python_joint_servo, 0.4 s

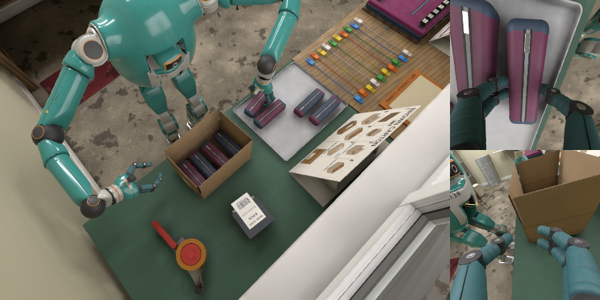R joints 64 71 -38 71 138 -92 9, 499 -271 154, -21 84 -50, 97 14 -19, 40, tips 0 -29 145, 12 28 147, -12 28 146. L joints 81 83 -74 122 82 -73 76, 411 286 34, 0 0 -100, -95 -30 0, 46, tips 0 31 145, 12 -32 146, -12 -32 146. Torso joints 418. Base. Camera 908 -199 1096, -33 19 -93, 54 84 -2
right.servo_j([1.119, 1.235, -0.664, 1.242, 2.408, -1.601, 0.166])
right.gripper.move(0.040)
right.move_thumb(0.000, -0.029, 0.145)
right.move_index(0.012, 0.028, 0.147)
right.move_middle(-0.012, 0.028, 0.146)
left.servo_j([1.410, 1.456, -1.285, 2.126, 1.431, -1.266, 1.335])
left.gripper.move(0.046)
left.move_thumb(0.000, 0.031, 0.145)
left.move_index(0.012, -0.032, 0.146)
left.move_middle(-0.012, -0.032, 0.146)
torso.move(0.418)
base.move(0.000, 0.000, 0.000)

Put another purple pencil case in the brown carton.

right.move_index(0.012, 0.028, 0.146)
left.servo_j([1.413, 1.454, -1.284, 2.122, 1.433, -1.268, 1.332])
left.gripper.move(0.031)
left.move_thumb(0.000, 0.008, 0.138)
left.move_index(0.012, -0.012, 0.141)
left.move_middle(-0.012, -0.011, 0.141)
base.move(0.000, 0.000, -0.001)
